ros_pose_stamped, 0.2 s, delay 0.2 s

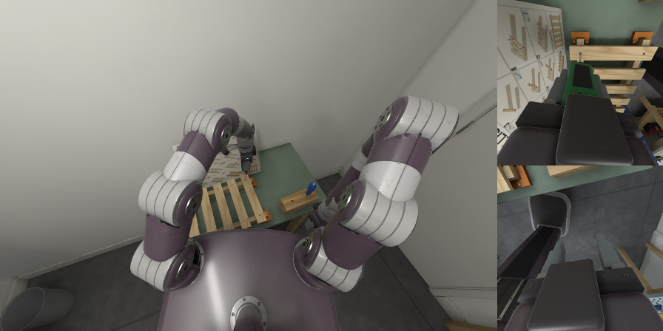R 208 -273 195, 1 -1 -100, 34 -94 1, 62. L 485 13 215, -1 1 -100, -99 -16 1, 46. Base. Camera 9 -1 903, 56 0 -83, 0 -100 0
right_pose: {position: {x: 0.2083, y: -0.2727, z: 0.1949}, orientation: {x: 0.985, y: 0.172, z: 0.004, w: 0.006}}
right_gripper: {position: 0.0622}
left_pose: {position: {x: 0.4850, y: 0.0135, z: 0.2155}, orientation: {x: 0.762, y: -0.648, z: -0.006, w: 0.000}}
left_gripper: {position: 0.0461}
base: {forward: 0.0000, left: 0.0000, turn_left: 0.000}

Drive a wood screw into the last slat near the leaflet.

right_pose: {position: {x: 0.2096, y: -0.2727, z: 0.1949}, orientation: {x: 0.985, y: 0.172, z: 0.003, w: 0.006}}
left_pose: {position: {x: 0.4837, y: 0.0138, z: 0.1999}, orientation: {x: 0.759, y: -0.651, z: -0.003, w: 0.002}}
left_gripper: {position: 0.0364}
